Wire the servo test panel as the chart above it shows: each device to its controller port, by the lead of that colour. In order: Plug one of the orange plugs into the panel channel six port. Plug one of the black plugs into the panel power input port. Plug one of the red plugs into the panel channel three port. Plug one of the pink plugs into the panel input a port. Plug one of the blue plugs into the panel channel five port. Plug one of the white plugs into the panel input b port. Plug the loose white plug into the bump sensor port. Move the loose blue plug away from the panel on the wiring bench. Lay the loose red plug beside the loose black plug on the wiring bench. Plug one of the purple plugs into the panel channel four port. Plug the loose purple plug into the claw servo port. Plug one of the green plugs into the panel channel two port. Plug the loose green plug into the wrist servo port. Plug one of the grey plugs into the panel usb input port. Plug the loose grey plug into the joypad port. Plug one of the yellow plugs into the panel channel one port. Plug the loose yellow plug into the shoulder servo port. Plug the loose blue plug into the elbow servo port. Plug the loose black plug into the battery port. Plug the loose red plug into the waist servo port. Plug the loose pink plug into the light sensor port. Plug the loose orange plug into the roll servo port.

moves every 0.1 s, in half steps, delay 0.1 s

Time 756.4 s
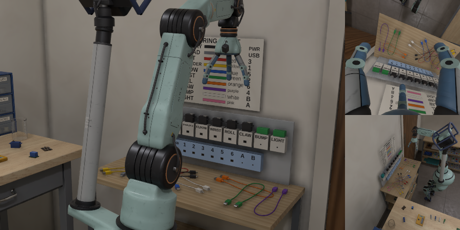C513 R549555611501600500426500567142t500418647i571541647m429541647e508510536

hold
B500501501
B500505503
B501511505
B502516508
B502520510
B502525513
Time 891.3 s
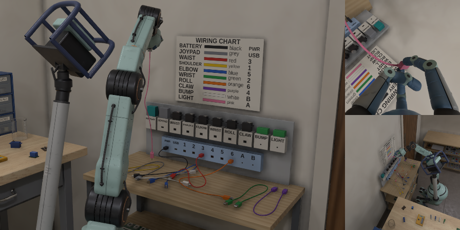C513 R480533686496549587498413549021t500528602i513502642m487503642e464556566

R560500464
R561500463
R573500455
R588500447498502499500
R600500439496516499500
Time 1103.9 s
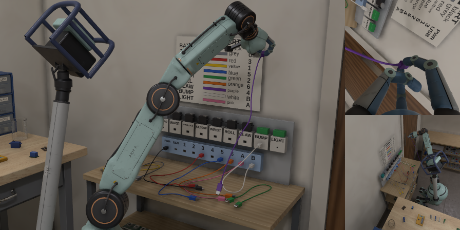C513 R581533623545550574526414543020t500528600i513502641m487502642e495565565

hold
hold
hold
hold
hold
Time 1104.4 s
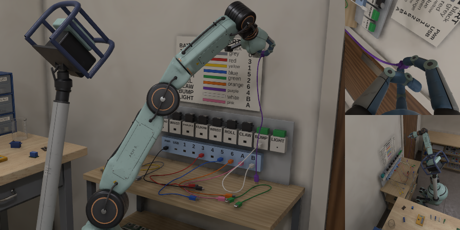C513 R581533623545550574526414543020t500528600i513502641m487502642e495565565

hold
hold
hold
hold
hold
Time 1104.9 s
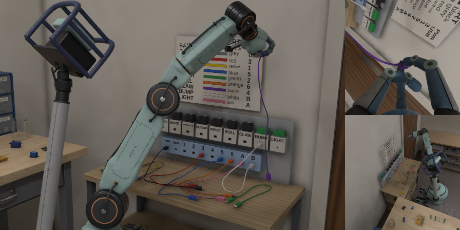C513 R581533623545550574526414543020t500528600i513502641m487502642e495565565

hold
hold
hold
hold
hold
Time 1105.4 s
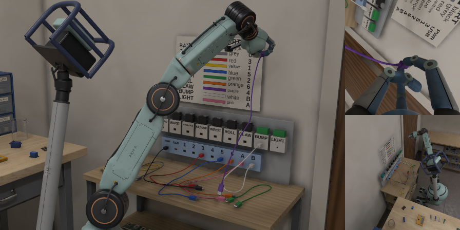C513 R581533623545550574526414543020t500528600i513502641m487502642e495565565

hold
hold
hold
hold
hold
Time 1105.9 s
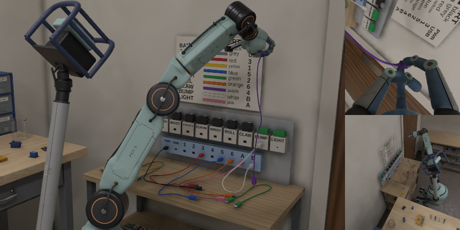C513 R581533623545550574526414543020t500528600i513502641m487502642e495565565

hold
hold
hold
hold
hold
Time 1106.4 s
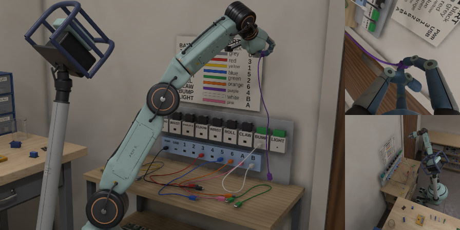C513 R581533623545550574526414543020t500528600i513502641m487502642e495565565

hold
hold
hold
hold
hold
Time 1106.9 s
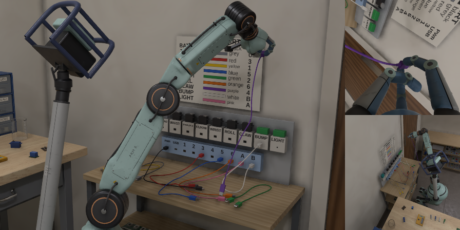C513 R581533623545550574526414543020t500528600i513502641m487502642e495565565

hold
R496500502
R476500516499500502500
R454500532495500503500
R442498540493500505500
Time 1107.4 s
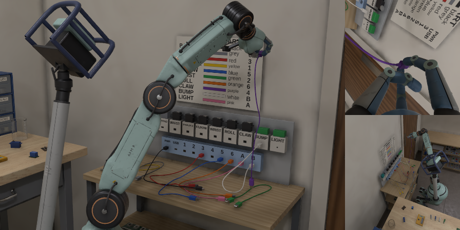C513 R576533627545552573527414544020t500528600i513502641m487502642e489563567

R446498538493500505500
R458504527495500503500
R469510521496500502500
R470514519496500502500
R468518522495500503500
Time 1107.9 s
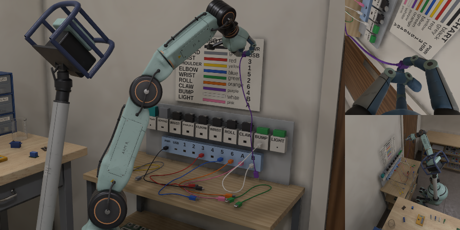C513 R564535634543556570529417548020t500528600i513502641m487502642e478559570

R457520529493500505500
R450520533493500505500
R463516521495500503500
R483516507495500503500
R492520501493500505500
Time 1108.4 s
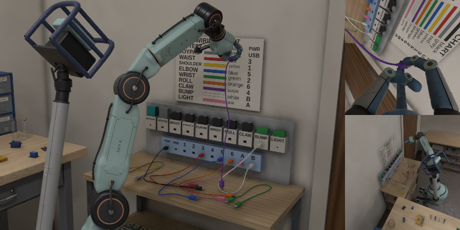C513 R555540640542561567532421552020t500528600i513502641m487502642e469557569

R487526500492500506500
R482530500491498508500
R480530501489498506500
R483534501488500508500
R481536497487500510500
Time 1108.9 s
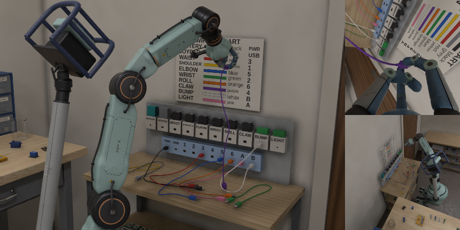C513 R550548640537570561536428559020t500528600i513502641m487502642e466556569

R479542490482500511500
R476550482478500513500
R471558475476500516500
R468564467472500518500
R468566464470500519500
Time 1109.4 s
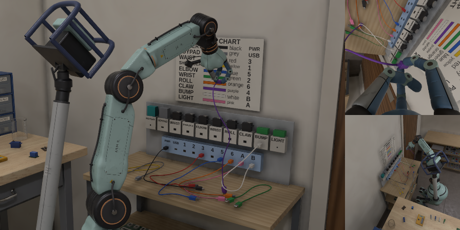C513 R543563634528585545544447572020t500528600i513502641m487502642e463556567

R469566468472500518500
R467570477476500516500
R464574490481500513500
R460578510
R457584529500502500500
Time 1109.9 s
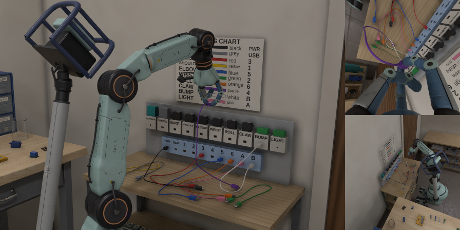C513 R533584629517594528549467580020t500528600i513502641m487502642e457555563

R452588540505502497500
R451590545508500497500
R457588547510500495500
R468586549510502495500
R490586555511502496500
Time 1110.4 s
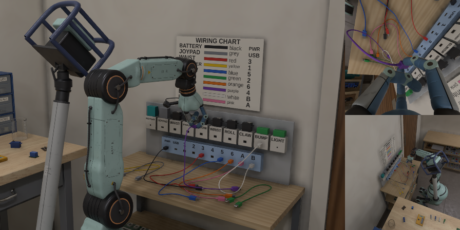C513 R522609641522592534549460577020t500528600i513502641m487502642e452554554

R512584560511500496500
R527582563510500495500
R533582566510502495500
R536580565510502495500
R539580565510502495500
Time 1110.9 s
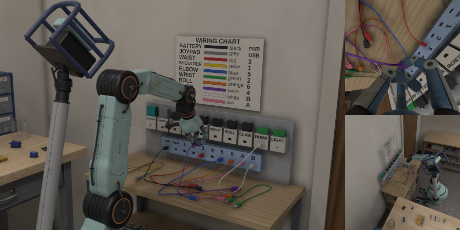C513 R527629657525588540548453574020t500528600i513502641m487502642e460555562

R540578564510502495500
R537572561510500495500
R534558556508500497500
R530544547
R522524532
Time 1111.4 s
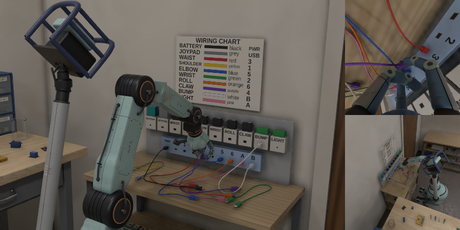C513 R536649675527585546547447570020t500528600i513502641m487502642e473561581

R514512520
R508504509
R505500504501500498500
R502500501
hold
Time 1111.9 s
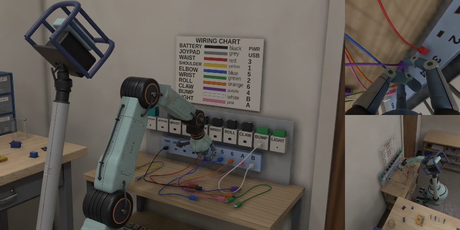C513 R538650677528584546547446570020t500528600i513502641m487502642e475563583

hold
R506500508503502497500
R513498516504502495500
R513498519504500495500
R513500516
R511500515
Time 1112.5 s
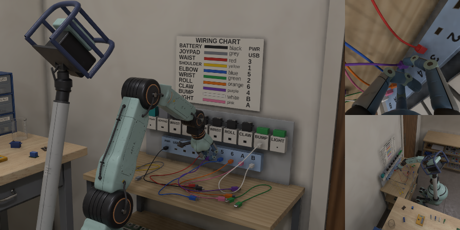C513 R540650680530582548546443568020t500528600i513502641m487502642e476564585

R510500513
R506500511
R506498511
hold
hold
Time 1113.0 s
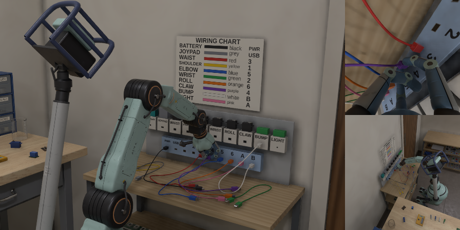C513 R542650683531582548545443568020t500528600i513501640m487501641e478565587

R502502504
hold
R502502504502500501500
R503502503503500505500
R505502504505500507500
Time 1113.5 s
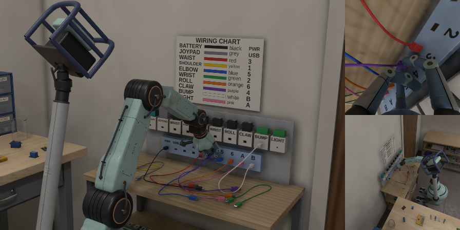C513 R542650684530582549546443568020t500528600i513500640m487500641e478565587

R503504505498500496500
R502502507492500485500
R502502507495500493500
R505500504502500504500
R503500503503500505500
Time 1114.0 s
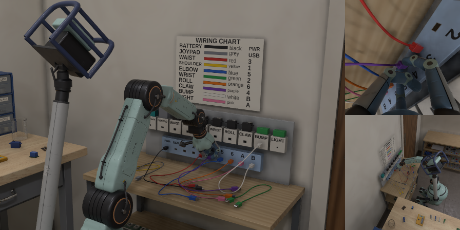C513 R543650684532582548545443569020t500528600i513500640m487500640e478566588

R500500500
hold
hold
Rt500500502i502503498m499503498
Ri507506498m493506498
Ri506507499m494507499
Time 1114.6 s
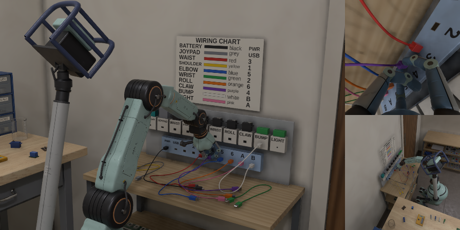C513 R543650684531582548545443568023t500528602i515502639m485502639e478566588

Rt500500499i506508498m494507498
Rt500500498i507507503m492508503
Ri502504504m497504504
Ri496500503m503501503
Ri495499503m505499503
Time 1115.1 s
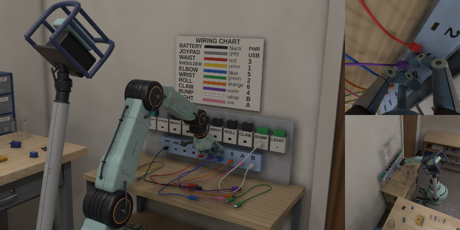C513 R543650684531582548545443568035t500528600i522511642m478511642e478566588

Rt500500501i497500503m503500503
Rt500500502i500501504
Ri501502503m499501503
Ri501501502
R498500499
R494500489
R487500478500500503500
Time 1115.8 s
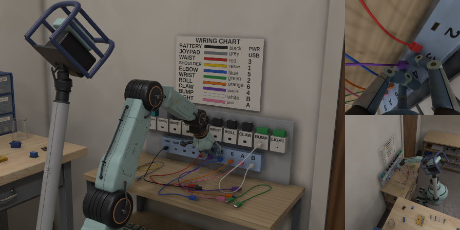C513 R542650684531582548545443568033t500528602i520511646m480511646e478565587

R485502474498496509500
R487504475494494513500
R492504485
hold
hold
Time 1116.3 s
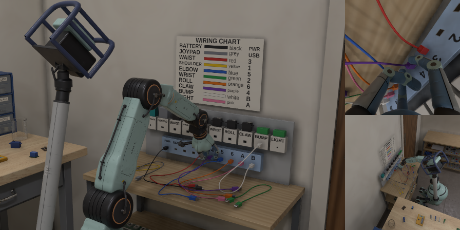C513 R539650678524585547547447571033t500528602i520511646m480511646e477564585

hold
Ri491495500m509495500
hold
Ri491495500m509495500
Rm505498500
hold
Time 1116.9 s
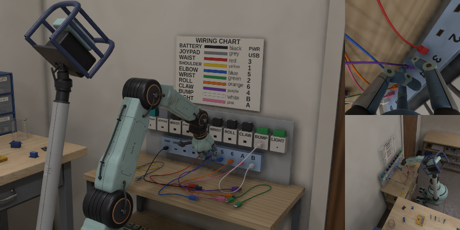C513 R539651678524585547547448571021t500528602i512507647m488506647e477564585

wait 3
Rt500500499
Rt500500498
hold
hold
R502500504t500500501
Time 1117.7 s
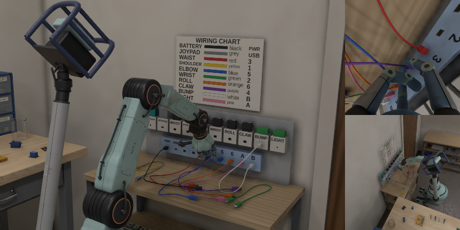C513 R539651678524585547547448571019t500528600i511506647m490506647e477564585

R503500508500498500500
R506500511t500500502
R508498512m501502500
R510496516i499504501m501506500
R511496518i498509501m501511501
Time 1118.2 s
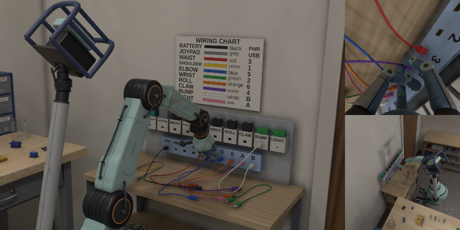C513 R540651680524585546547448572017t500528602i511502646m490501646e478565586

R511496518t500500498i498514502m501517502
R513496519i499517503m498518504
R510496516i501518504m497519505
R510494516
R511498518
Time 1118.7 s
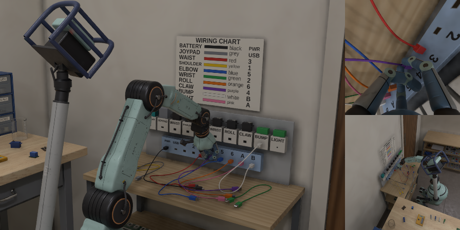C513 R541650681523586546547449572017t500528600i510501645m489501645e479566588

R511500515
R503498505
R498496496
R494492489
R492490485
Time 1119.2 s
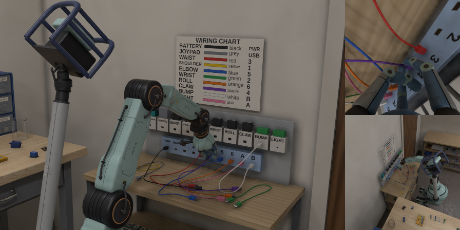C513 R540650679523586546547448572021t500528601i510509648m488509648e477564586

R495492490i500496498m503496498
Rt500500499i501486496m504487495
Ri500483495m503488497
Rt500499500i500495499m501497499
Rt500500501i509508501m491507501
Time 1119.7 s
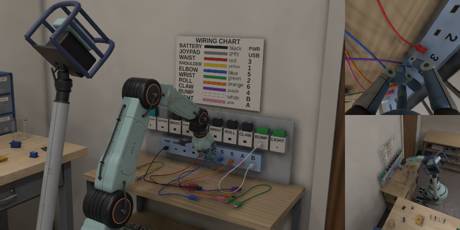C513 R539649678524585547547448571016t500528600i511500644m491504646e476564584

Ri507510501m492506500
Rt500501502i508509501m491506500
Ri508507501m491505501
hold
hold
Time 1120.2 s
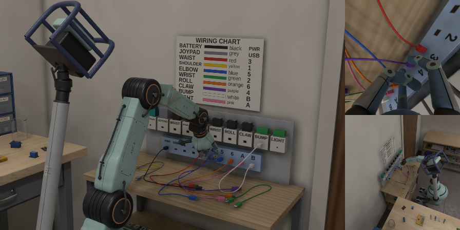C513 R539649678524585547547448571036t500529602i521512646m479512647e476564584

hold
Rm499501500
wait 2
R495492493
R492482482
R489470464499502502500
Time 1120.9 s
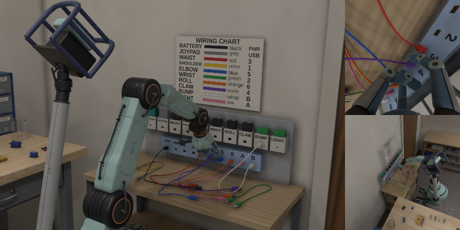C513 R538648677524585547546448571039t500529602i523513647m477513647e475562582

R492466445
R503474429497502500500
R519486416496504502500
R529494409494504500500
R532498401494504500500
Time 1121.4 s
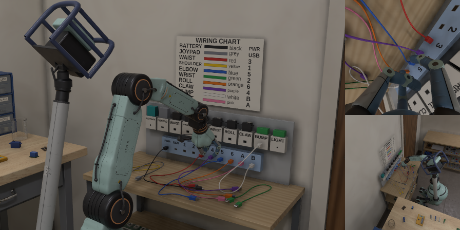C513 R540641659524586545549449571039t500529602i523513647m477513647e468557571

R532500401493504502500
R535502401493504502500
R535504401494506500500
R534502402493506499500
R533504404492506501500
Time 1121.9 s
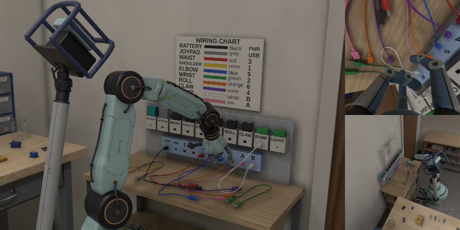C513 R549642632525588540552453571039t500529602i523513647m477513647e463556567

R534508408493506502500
R529516433494504500500
R524522457
R516522482497502500500
R508520497
